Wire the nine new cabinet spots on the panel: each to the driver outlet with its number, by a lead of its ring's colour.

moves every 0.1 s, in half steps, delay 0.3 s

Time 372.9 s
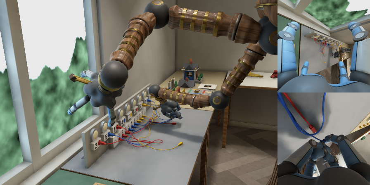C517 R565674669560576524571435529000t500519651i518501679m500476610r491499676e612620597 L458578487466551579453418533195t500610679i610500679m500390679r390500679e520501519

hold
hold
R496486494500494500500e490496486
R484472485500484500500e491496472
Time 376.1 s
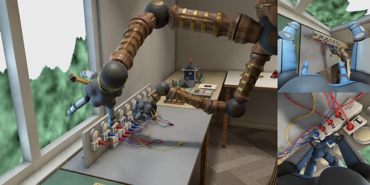C517 R489658621441577524428436528000t500518652i518500679m500476610r491499676e631629587 L458579487466551579453418533195t500610679i610500679m500390679r390500679e520501519

hold
R496504508507492518500
R489506516513484532500
R487504516509488524500
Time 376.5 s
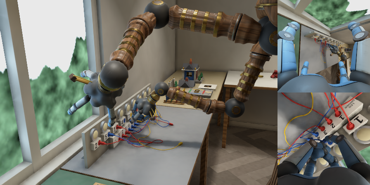C517 R488658622440577524429436528000t500518652i518500679m500476610r491499676e630629587 L458578487466551579453418533195t500610679i610500679m500390679r390500679e520501519

R484498513
R482498509
R484500507
R486498508
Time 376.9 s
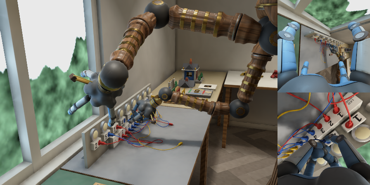C517 R484659624428565523438424519000t500518652i518500679m500476610r491499676e637631588 L458578487466551579453418533195t500610679i610500679m500390679r390500679e520501519

R490498508
R490498508
R490500508
hold
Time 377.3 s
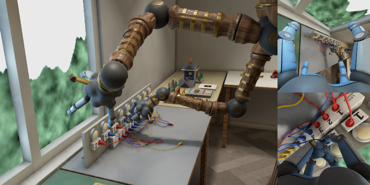C517 R480659626428565523438424518000t500518652i518498679m500476610r491497675e633630589 L458579487466551579453418533195t500610679i610500679m500390679r390500679e520501519

R494498506
hold
hold
R494498506500500502500t500504497i503500500r495501500
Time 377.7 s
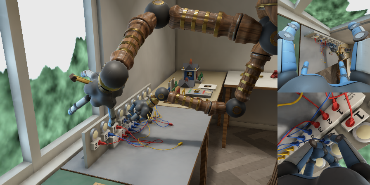C517 R480659626428565523438424518000t500518652i518496679m500476610r492496675e632629589 L458578487466551579453418533195t500610679i610500679m500390679r390500679e520501519

Rt500504498i505500500r491500501
Rt500504497i507501500r491501501
Rt500505493i505501500r491500500
R506498500i501502500r490502502
Rt500505493i498502500r494503503
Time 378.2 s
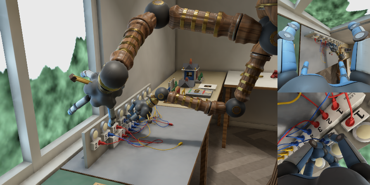C517 R479659626427565522438424518000t500518653i519496679m500476610r490495675e631629589 L458578487466551579453418533195t500610679i610500679m500390679r390500679e520501519

Ri498502500r497503503
Ri499502500r500502502
Rt500504496
hold
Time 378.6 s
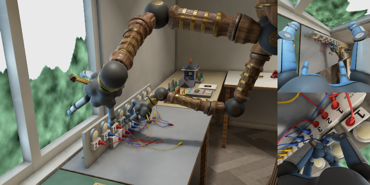C517 R478659627427565523438424518000t500518651i524497679m500476610r478497676e631629589 L458579487466551579453418533195t500610679i610500679m500390679r390500679e520501519

Rt500504497r501501500
Rt500504497
R504498500500500498500t500504497
R510500496496504490500t500504498e480492489
R516504493493510484500t500504496
R516504489493512480500t500505493
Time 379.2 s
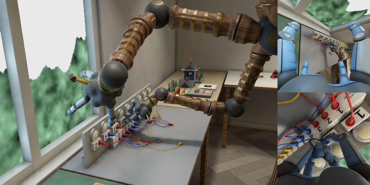C517 R479659627427565523438424518000t500518652i523500679m500476609r477500679e631629589 L458578487466551579453418533195t500610679i610500679m500390679r390500679e520501519

R516504493493510480500
R512502494494506488500
Rt500504495
hold
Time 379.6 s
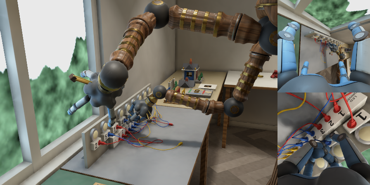C517 R481660625436573524432431525000t500518652i523500679m500476610r478500679e628628586 L458578487466551579453418533195t500610679i610500679m500390679r390500679e520501519

Rt500504496
Ri491500500r509500500
Rt500504497i482500490r518500490
Rt500504497i481500489r519500489
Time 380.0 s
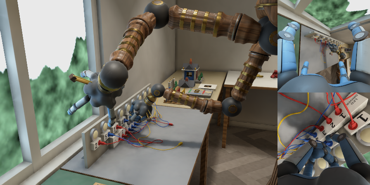C517 R483661624440577524429436528000t500519650i523500679m500476610r478500679e626627586 L458578487466551579453418533195t500610679i610500679m500390679r390500679e520501519

Rt500504497i482500488r518500488
Rt500504498i483501488r517499488
Rt500504497
Rt500505494r517499488
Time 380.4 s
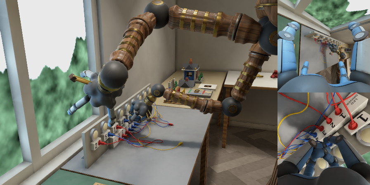C517 R483661624441577524429436528000t500518652i511499674m500476609r489500674e625627586 L458578487466551579453418533195t500610679i610500679m500390679r390500679e520501519

Rt500505492
Rt500505493
hold
hold
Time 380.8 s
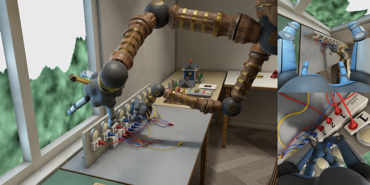C517 R483661624441577524429436528000t500518653i510499673m500476610r490500673e625627586 L458578487466551579453418533195t500610679i610500679m500390679r390500679e520501519

R494494502
R484490501
R478490505
R474492509t500504497r517504489
R472492511t500504498i485508490r516506489
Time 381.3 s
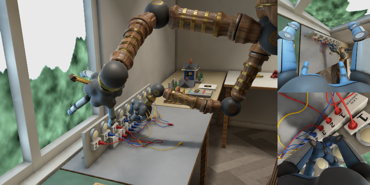C517 R482661624441577524429436528000t500519651i510498673m500476610r490499673e625626586 L458578487466551579453418533195t500610679i610500679m500390679r390500679e520501519

R472492511t500504498i484508489r517506489
R470496511
R470498511t500505493
R472502511
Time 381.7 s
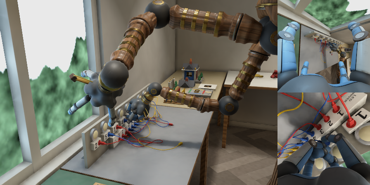C517 R479660625441577524428437529000t500518653i510491672m500476610r490491672e621625586 L458578487466551579453418533195t500610679i610500679m500390679r390500679e520501519

R474504513
R475502515
R475500515
R476500513
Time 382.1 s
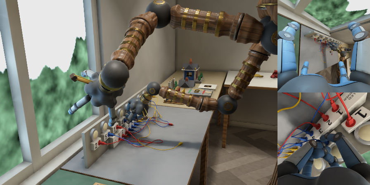C517 R478659625442578524428437529000t500519651i510485671m500476610r490485670e618623586 L459578487466551579453418533195t500610679i610500679m500390679r390500679e520502519

R478500511
R488502506
R498504502
R506504498
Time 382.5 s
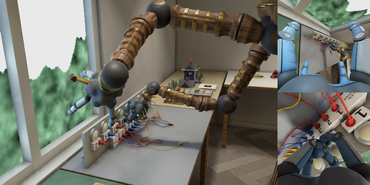C517 R478659626442578524427438529000t500518651i510484670m500476610r490484670e618623586 L458578487466551579453418533195t500610679i610500679m500390679r390500679e520502519

R510504496
R506500498t500504497
Rt500505495i483506489r517504490
Rt500505494i482504488r517503489
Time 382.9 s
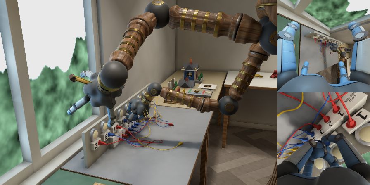C517 R480660625441577524428437529000t500518651i510493672m500476610r490493672e621625586 L458579487466551579453418533195t500610679i610500679m500390679r390500679e520502519

hold
Ri505501500r495501500
Ri509500501r491500501
Rt500504496i509500500r491500500
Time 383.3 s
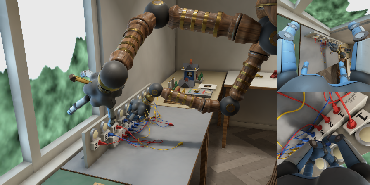C517 R480660625441577524428436528000t500519650i511495672m500476610r490495672e622626586 L458578487466551579453418533195t500610679i610500679m500390679r390500679e520501519

Rt500504497i509500500r491501500
Ri510501501r490501501
Rt500504497i505503504r494503504
Rt500504497i499503503r501503503
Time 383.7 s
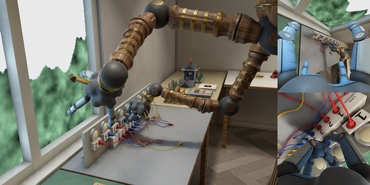C517 R480660624441577524429436528000t500519650i517495673m500476610r484495673e622625586 L458578487466551579453418533195t500610679i610500679m500390679r390500679e520501519

Rt500504498i495503502r505503502
Rt500504496i497502502r503502502
Rt500505493i500501503r500501503
hold
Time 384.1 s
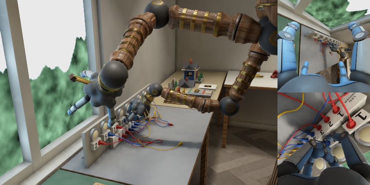C517 R480660625440577524429436528000t500518653i523498676m500476610r477498676e622625586 L458578487466551579453418533195t500610679i610500679m500390679r390500679e520501519

hold
R516480497
R530462491
R552454488500510500500
R568460490500522500500t500504496
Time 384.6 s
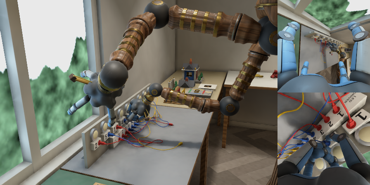C517 R480660625440577524429436528000t500519650i522500679m500476610r478500679e622625586 L458578487466551579453418533195t500610679i610500679m500390679r390500679e520501519

R562480502500538500500t500504497
R547504518498552498500t500504497
R541514525498556496500t500504498
R541516525500558498500
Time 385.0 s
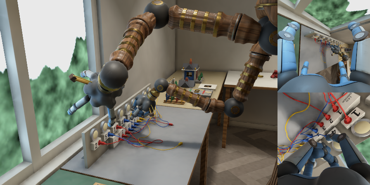C517 R490651623442577528431436534000t500518651i522500679m500476610r478500679e630628585 L458578487466551579453418533195t500610679i610500679m500390679r390500679e520501519

R541516525500558498500
R541514527498558498500t500505493
R541512529498560498500
R541514527498558498500
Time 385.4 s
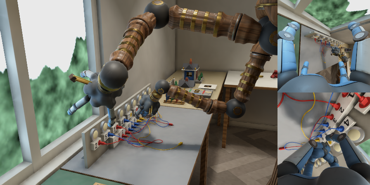C517 R500654628459578548450437559000t500518653i522500679m500476610r478500679e629628583 L458579487466551579453418533195t500610679i610500679m500390679r390500679e520501519

R539514527498558500500e453478482
R539514529500558500500
R541514529498558498500
R541512531498558498500t500504496
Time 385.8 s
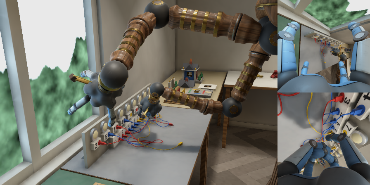C517 R509657634480579559476438575000t500519651i522500679m500476610r478500679e623625580 L458578487466551579453418533195t500610679i610500679m500390679r390500679e520501519

R539512531498556500500t500504497
R541514531498556500500t500504497
R541514531498556500500t500504497
R541512533498556502500t500504498
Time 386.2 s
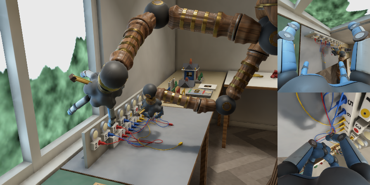C517 R519660641511579560515439578000t500518651i522500679m500476610r478500679e613620578 L458578487466551579453418533195t500610679i610500679m500390679r390500679e520501519

R541512533498556502500t500504496
R541514533498556500500t500505493
R543514535498556500500
R543512535498556502500e459466531
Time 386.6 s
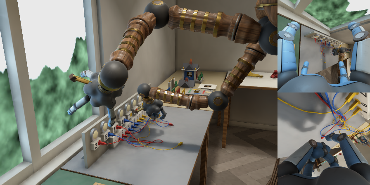C517 R527664647532580551543440567000t500518653i522500679m500476610r478500679e604615581 L458578487466551579453418533195t500610679i610500679m500390679r390500679e520501519

R543512535500556502500t500504495e453460522
R543512533500556502500e449452516
R545514534500554502500t500504496e447450518
R543512533500552502500e451450524
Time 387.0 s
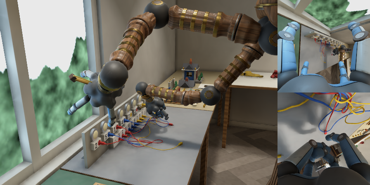C517 R538667655551581528571441539000t500519650i522500679m500476610r478500679e595609587 L458578487466551579453418533195t500610679i610500679m500390679r390500679e520501519

R535510527500542502500t500504497e461458527
R525506519500528500500t500504497e473468523
R514504510500514500500t500504497e485480516
R506504502t500504498e494490512
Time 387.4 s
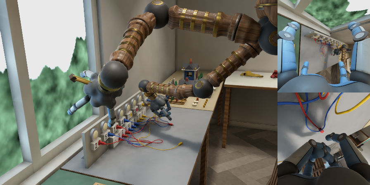C517 R547670661557582507581442510000t500518651i522500679m500476610r478500679e585599590 L458579487466551579453418533195t500610679i610500679m500390679r390500679e520501519

R502502500t500504496
Rt500505493
hold
hold
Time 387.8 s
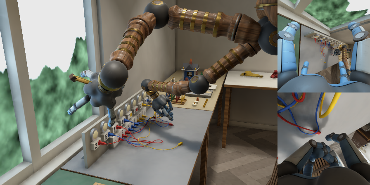C517 R551672664557582496582443495000t500518653i522500679m500476610r478500679e582595592 L458578487466551579453418533195t500610679i610500679m500390679r390500679e520501519

R504510500
R504524498
R502536498502498500500
R500542500t500504496
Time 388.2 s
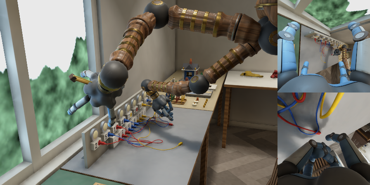C517 R551673664557582496582443495000t500519650i522500679m500476610r478500679e582595592 L458578487466551579453418533195t500610679i610500679m500390679r390500679e520501519

R494534500t500504497
R488520502t500504497
R488508502t500504497
R492502502t500504498
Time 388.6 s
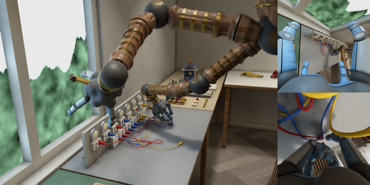C517 R550681664558581497581442495000t500518651i522500679m500476610r478500679e583596595 L458578487466551579453418533195t500610679i610500679m500390679r390500679e520501519

Rt500504496
R502498500500500502500t500505493
hold
hold
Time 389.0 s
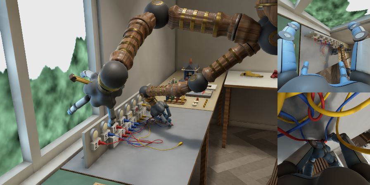C517 R547683664558582497582442495000t500517653i522500679m500476610r478500679e582594599 L458578487466551579453418533195t500610679i610500679m500390679r390500679e520501519

Ri487500496r513500496
hold
Ri487500496r513500495
Rt500504496i486501494r514501493
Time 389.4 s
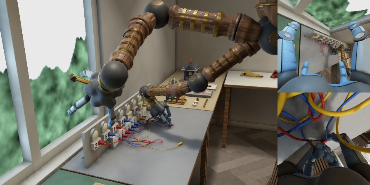C517 R547683664557582497582443495000t500519650i522500679m500476610r478500679e582594598 L458578487466551579453418533195t500610679i610500679m500390679r390500679e520501519

Rt500504497i485501493r515501493
hold
Rt500504497r515500492
Rt500504498
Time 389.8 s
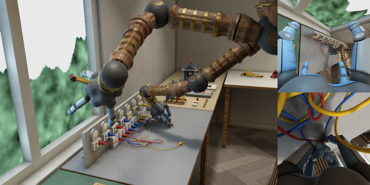C517 R547683664557582497582443495000t500518651i514500678m500476610r486500677e582594598 L458578487466551579453418533195t500610679i610500679m500390679r390500679e520501519

Rt500504497
hold
hold
R502490500
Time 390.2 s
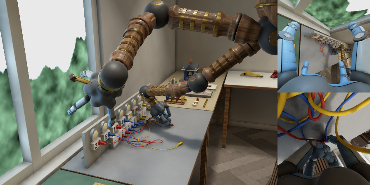C517 R547683664557582497582443495000t500517654i514500678m500477610r486500678e582594598 L458578487466551579453418533195t500610679i610500679m500390679r390500679e520501519

R502480500
R504468500
R504460500
R504464500
R502476500
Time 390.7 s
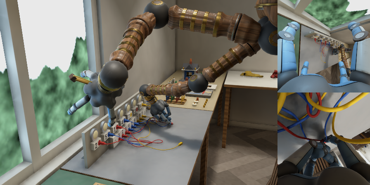C517 R547680664557582497582443495000t500518653i514500678m500476610r487500678e581594597 L458578487466551579453418533195t500610679i610500679m500390679r390500679e520501519

R504488500
hold
hold
hold
